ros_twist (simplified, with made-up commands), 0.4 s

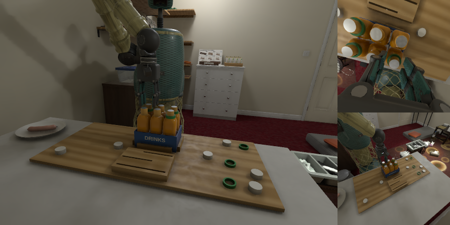R 673 -53 186, 0 0 -100, -29 -96 0, 42. Camera 1374 -22 373, -95 7 -32, 7 100 3

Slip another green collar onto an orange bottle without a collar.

twist: {linear: {x: 0.098, y: 0.140, z: 0.077}, angular: {x: 0.00, y: 0.00, z: 0.00}}
gripper: {position: 0.056}
